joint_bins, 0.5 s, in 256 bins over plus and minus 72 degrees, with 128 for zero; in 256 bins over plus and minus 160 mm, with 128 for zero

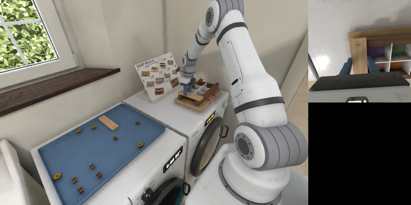R joints 39 43 90 0 47 -41, 521 -376 946, 0 0 -100, 2 -100 0, 45. Torso joints 559. Base. Camera 78 351 1424, 61 -57 -54, -71 -70 -7

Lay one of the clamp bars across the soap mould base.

128 128 128 129 128 127 140 128 128 128 128
